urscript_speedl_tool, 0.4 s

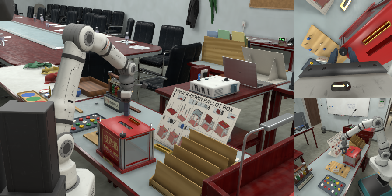R -88 574 1456, 0 100 0, -6 0 -100, 34. Base. Camera 755, 1 32 95, 100 -2 0

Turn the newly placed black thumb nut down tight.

speedl(in_tool([0.000, 0.001, 0.001, 0.00, 0.00, -2.09]), a=5)
rq_move(177)
set_base([0.000, 0.000, 0.000])
